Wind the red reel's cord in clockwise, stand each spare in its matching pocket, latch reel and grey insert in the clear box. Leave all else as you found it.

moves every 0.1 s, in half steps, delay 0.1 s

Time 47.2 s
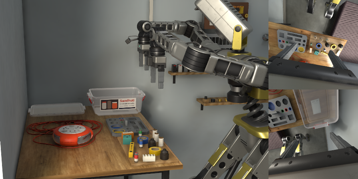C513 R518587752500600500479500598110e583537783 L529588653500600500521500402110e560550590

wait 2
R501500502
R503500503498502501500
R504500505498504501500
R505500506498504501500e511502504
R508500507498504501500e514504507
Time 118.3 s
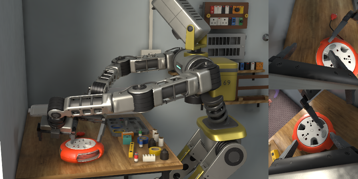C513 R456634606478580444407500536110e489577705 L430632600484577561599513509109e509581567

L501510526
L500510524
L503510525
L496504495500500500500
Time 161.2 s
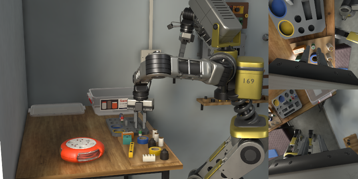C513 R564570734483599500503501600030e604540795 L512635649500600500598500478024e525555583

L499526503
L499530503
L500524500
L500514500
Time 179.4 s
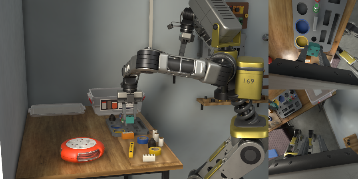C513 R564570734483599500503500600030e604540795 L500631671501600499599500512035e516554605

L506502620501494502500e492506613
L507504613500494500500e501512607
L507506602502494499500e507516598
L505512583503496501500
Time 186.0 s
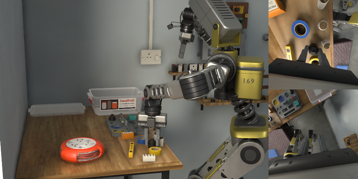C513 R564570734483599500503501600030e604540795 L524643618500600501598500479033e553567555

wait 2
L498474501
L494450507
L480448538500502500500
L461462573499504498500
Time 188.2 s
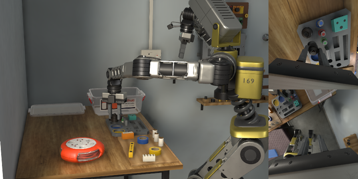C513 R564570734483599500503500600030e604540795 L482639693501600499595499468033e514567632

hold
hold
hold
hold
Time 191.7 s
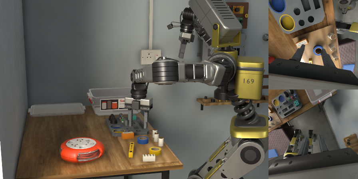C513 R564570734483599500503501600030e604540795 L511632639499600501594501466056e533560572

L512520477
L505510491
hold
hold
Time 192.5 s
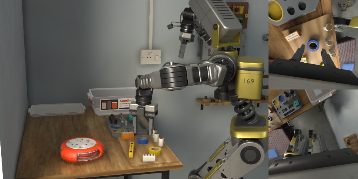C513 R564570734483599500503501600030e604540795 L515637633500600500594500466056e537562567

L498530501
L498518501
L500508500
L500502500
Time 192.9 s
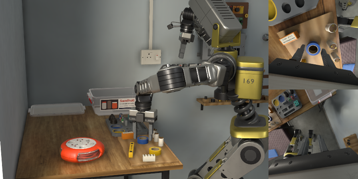C513 R564570734483599500503501600030e604540795 L515642633501600500594499466056e536564568

hold
L500500500500500500489
hold
hold
hold
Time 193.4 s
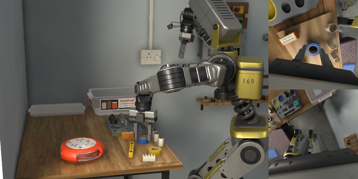C513 R564570734483599500503501600030e604540795 L515643633501600500594499466047e536564568

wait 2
L500476500
L496454506e501478502
L479450531500502500500
L459462560
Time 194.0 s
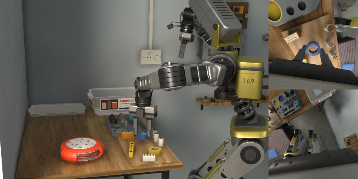C513 R564570734483599500503500600030e604540795 L514636634501600500594499466047e536563568

L446482584500502500500
L441498593
L440508595500502500500
L438512596
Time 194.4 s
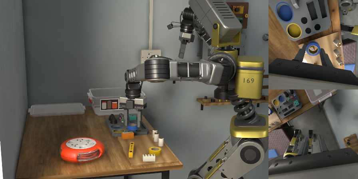C513 R564570734483599500503500600030e604540795 L504633649501600500594499465047e524559583

L439514594501502502500
L441512588501504502500e470510597
L449512576e480506586
L460512562e487512572
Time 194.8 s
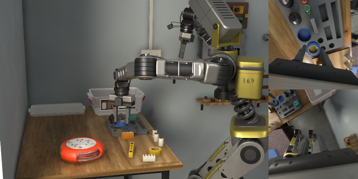C513 R564570734483599500503500600030e604540795 L490636671501600499593499463047e515561604

L471518542
L479520527
L491516513
hold
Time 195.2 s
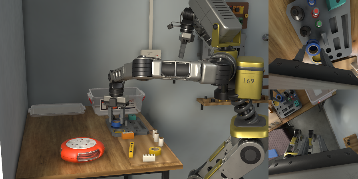C513 R564570734483599500503500600030e604540795 L485640680501600499593499463047e513564617

hold
hold
hold
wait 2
L499502498493500503500
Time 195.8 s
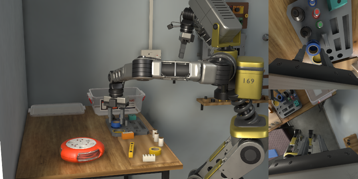C513 R564570734483599500503501600030e604540795 L484640680500600500593500462047e513565617

L499502498479500507500
L500502500476500509500
L500502500
L500504500496500502500
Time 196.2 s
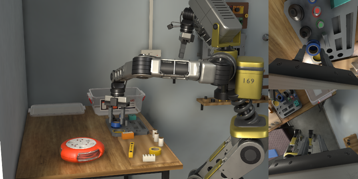C513 R564570734483599500503501600030e604540795 L484640680495599487593499462047e513563623

L502504504
L503504507504502498500
L502502504512500497500
L499504498517500494500
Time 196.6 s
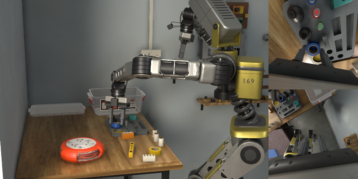C513 R564570734483599500503501600030e604540795 L485641680496599488592499462047e513564624

L499508498518500492500
L499510498513500494500
L499510498
L500510500502500499500
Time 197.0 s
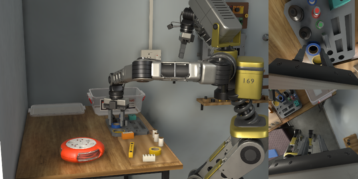C513 R564570734483599500503501600030e604540795 L485643680500600499593500462047e513566618

hold
hold
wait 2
L500502500500500500507
hold
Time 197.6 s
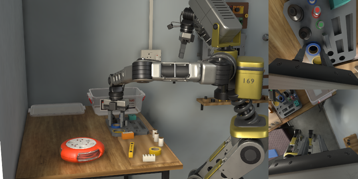C513 R564570734483599500503501600030e604540795 L485644680500600500593500462047e513567618

hold
hold
L499492498
L501472493
L505456478500496500495
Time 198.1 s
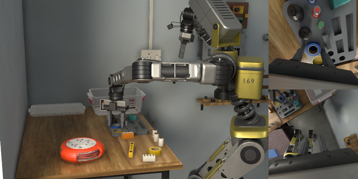C513 R564570734483599500503501600030e604540795 L485644680500600500593499462054e513567618

L515462441500492500500
L522478404500488500495
L527492386500486500500
L528498384500484500495e537486393
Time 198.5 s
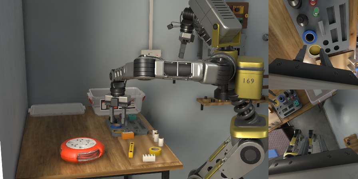C513 R564570734483599500503501600030e604540795 L487636668500600500594500467045e515562605

L530500383500484500500
L528500384500484500495
L528502384499484498500
L528502384499486498495
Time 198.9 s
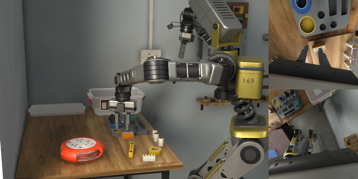C513 R564570734483599500503501600030e604540795 L494636643500600500598501478035e525560582

L528502384499486498500
L526502389500486500496
L524504403498486501500
L520508423498490501500
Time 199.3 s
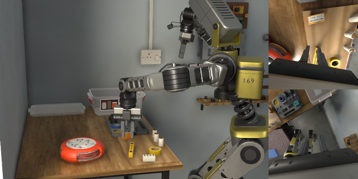C513 R564570734483599500503501600030e604540795 L499636619500600501599500489026e542564563

L514514448499494498500
L507518468499496498500
L501512484
L500504496
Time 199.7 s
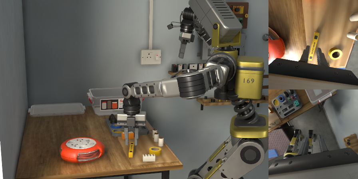C513 R564570734483599500503501600030e604540795 L503639607500600500600500494026e551567556

hold
hold
hold
L499506503
L500512504
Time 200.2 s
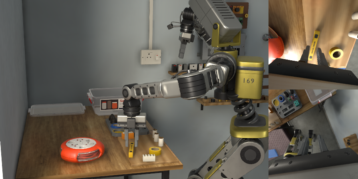C513 R564570734483599500503501600030e604540795 L503640606500600500600500495026e552567556

L501514502
L500512500
L500508500500498500500
hold
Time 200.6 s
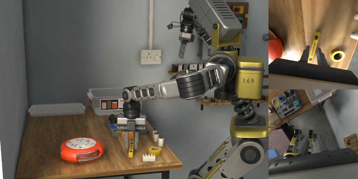C513 R564570734483599500503501600030e604540795 L503642606500600500600500495026e551567557

hold
L500500500500500500488
hold
hold
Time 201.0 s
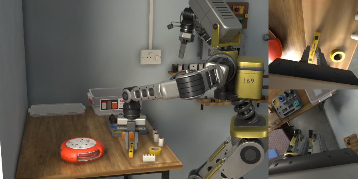C513 R564570734483599500503501600030e604540795 L503642607500600500600500496015e551567557

hold
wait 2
L501472502
L502446510
L507446549500496500500
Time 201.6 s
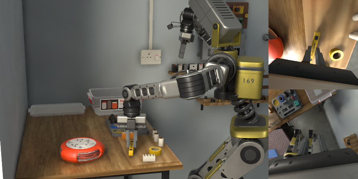C513 R564570734483599500503501600030e604540795 L503639607500600500600500496015e551567557

L512464594500492500500e446474536
L515484620500490500500e423468557
L518500626500488500500e416474571
L519508628500488500500e415480585
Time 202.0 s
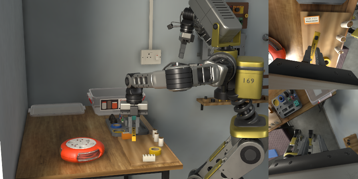C513 R564570734483599500503500600030e604540795 L505632627500600500600500501015e542562563

L519510628500488500500e419486596
L519510628502488499500e427488606
L519510628502488499500
L519508628500488500500
